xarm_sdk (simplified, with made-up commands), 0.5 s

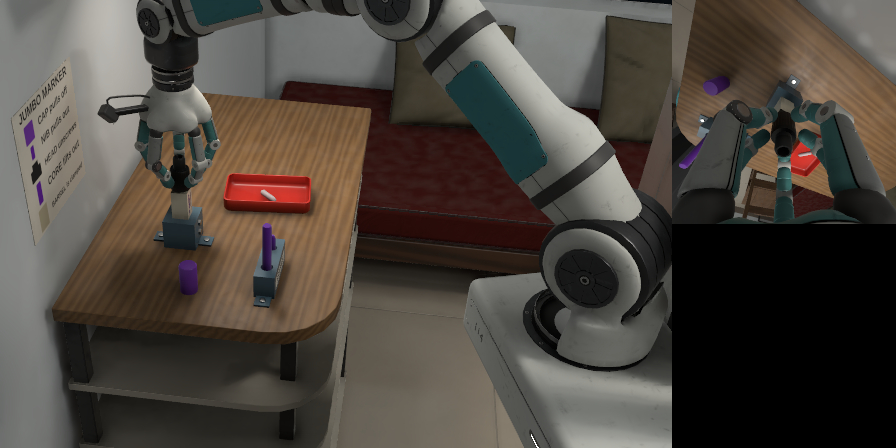R 496 -497 130, 0 0 -100, -65 -76 0, 38, tips 0 -26 147, 26 -8 146, 16 22 146, -16 22 146, -25 -8 147. Camera 522 640 813, -20 -80 -57, -98 21 5
arm.set_servo_cartesian([495.9, -496.9, 130.4, 180.0, 0.1, -40.5])
arm.set_gripper_position(202)
arm.move_thumb(0.0, -26.4, 146.7)
arm.move_index(25.8, -8.2, 146.1)
arm.move_middle(16.1, 21.6, 146.2)
arm.move_ring(-15.5, 22.0, 146.3)
arm.move_little(-25.5, -7.8, 146.5)

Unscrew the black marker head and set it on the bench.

arm.set_servo_cartesian([495.5, -496.4, 130.5, 180.0, 0.1, -44.2])
arm.set_gripper_position(134)
arm.move_thumb(0.0, -22.5, 146.7)
arm.move_index(17.9, -6.2, 146.2)
arm.move_middle(11.3, 15.8, 146.4)
arm.move_ring(-11.9, 16.8, 146.6)
arm.move_little(-18.5, -5.8, 146.4)
